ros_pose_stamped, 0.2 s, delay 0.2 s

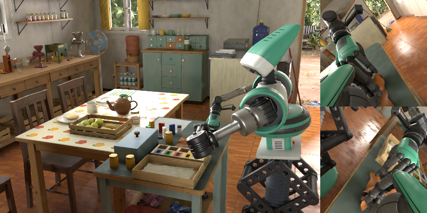R 342 -188 843, 0 8 -100, -5 100 8, 0, tips 15 44 124, 24 51 125, 6 53 124, -10 41 60, -21 41 54. L 340 -95 843, 0 -31 -95, -3 95 -31, 0, tips 15 -43 123, 24 -50 125, 5 -51 125, -10 -42 61, -21 -41 55. Base. Camera -79 1595 1594, 38 -88 -29, -92 -39 -2
right_pose: {position: {x: 0.3423, y: -0.1884, z: 0.8428}, orientation: {x: -0.024, y: 0.999, z: 0.041, w: 0.001}}
right_gripper: {position: 0.0000}
right_thumb: {thumb_x: 0.0145, thumb_y: 0.0437, thumb_z: 0.1235}
right_index: {index_x: 0.0245, index_y: 0.0507, index_z: 0.1252}
right_middle: {middle_x: 0.0058, middle_y: 0.0528, middle_z: 0.1245}
right_ring: {ring_x: -0.0096, ring_y: 0.0409, ring_z: 0.0597}
right_little: {little_x: -0.0212, little_y: 0.0407, little_z: 0.0540}
left_pose: {position: {x: 0.3401, y: -0.0953, z: 0.8431}, orientation: {x: 0.017, y: -0.987, z: 0.157, w: 0.001}}
left_gripper: {position: 0.0000}
left_thumb: {thumb_x: 0.0148, thumb_y: -0.0427, thumb_z: 0.1234}
left_index: {index_x: 0.0241, index_y: -0.0504, index_z: 0.1255}
left_middle: {middle_x: 0.0053, middle_y: -0.0509, middle_z: 0.1250}
left_ring: {ring_x: -0.0103, ring_y: -0.0415, ring_z: 0.0607}
left_little: {little_x: -0.0212, little_y: -0.0407, little_z: 0.0549}
base: {forward: 0.0000, left: 0.0000, turn_left: 0.000}

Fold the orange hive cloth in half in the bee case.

right_pose: {position: {x: 0.3426, y: -0.1870, z: 0.8360}, orientation: {x: -0.024, y: 0.999, z: 0.041, w: 0.001}}
right_thumb: {thumb_x: 0.0154, thumb_y: 0.0468, thumb_z: 0.1224}
right_index: {index_x: 0.0238, index_y: 0.0487, index_z: 0.1245}
right_middle: {middle_x: 0.0058, middle_y: 0.0524, middle_z: 0.1242}
right_ring: {ring_x: -0.0096, ring_y: 0.0418, ring_z: 0.0607}
right_little: {little_x: -0.0210, little_y: 0.0400, little_z: 0.0542}
left_pose: {position: {x: 0.3408, y: -0.0954, z: 0.8352}, orientation: {x: 0.017, y: -0.987, z: 0.157, w: 0.001}}
left_thumb: {thumb_x: 0.0153, thumb_y: -0.0451, thumb_z: 0.1228}
left_index: {index_x: 0.0239, index_y: -0.0491, index_z: 0.1253}
left_middle: {middle_x: 0.0063, middle_y: -0.0499, middle_z: 0.1240}
left_ring: {ring_x: -0.0106, ring_y: -0.0418, ring_z: 0.0607}
left_little: {little_x: -0.0207, little_y: -0.0406, little_z: 0.0550}
base: {forward: 0.0000, left: -0.0001, turn_left: 0.000}
